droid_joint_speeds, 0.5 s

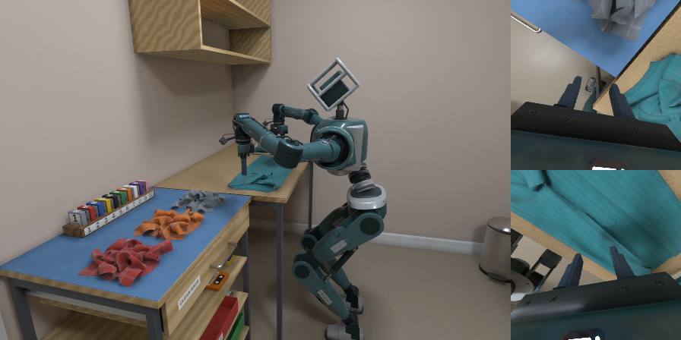R joints 106 58 -85 119 -73 103 13, 371 -232 943, -1 -1 -100, 76 -64 0, 49. L joints 107 69 -86 111 103 -105 -117, 395 329 945, 0 0 -100, 34 -94 0, 50. Torso joints 255. Base. Camera -27 1527 1303, 29 -92 -27, -96 -29 -2

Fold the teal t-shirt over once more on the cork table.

[-0.04, -0.35, -0.03, 0.06, -0.02, -0.14, 0.66, 0.56, -0.10, -0.18, -0.01, -0.08, -0.04, 0.12, -0.01, 0.54, 0.000, 0.000, 0.000, 0.000]
